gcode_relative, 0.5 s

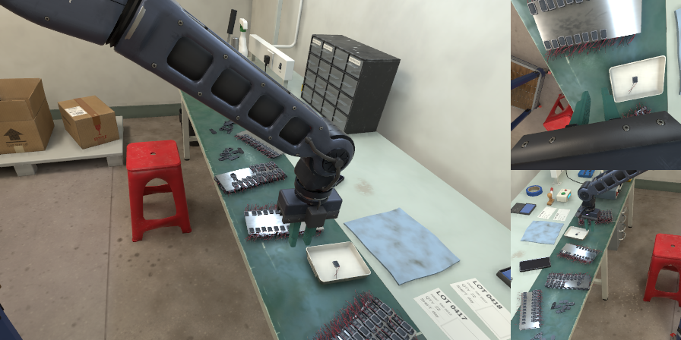R 714 626 834, 0 0 -100, 78 63 0, 22. Camera 784 167 1305, -31 76 -57, 90 43 9

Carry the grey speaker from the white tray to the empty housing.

G91 G1 X25.8 Y5.5 Z-14.3 A-0.3 B0.4 C-0.4 S21.7
